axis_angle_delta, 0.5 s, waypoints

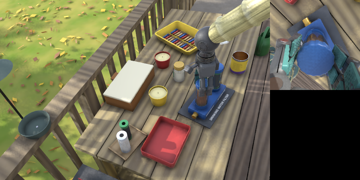R 635 -351 165, 0 0 -100, -7 -100 0, 61. Base. Camera 908 304 889, 0 -70 -71, -98 14 -14

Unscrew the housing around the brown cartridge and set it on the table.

position: -0.1 -0.1 0.0; rotation: 0.01 0.02 1.00 17.0; gripper: 4.7
base: 0.0 0.0 0.0
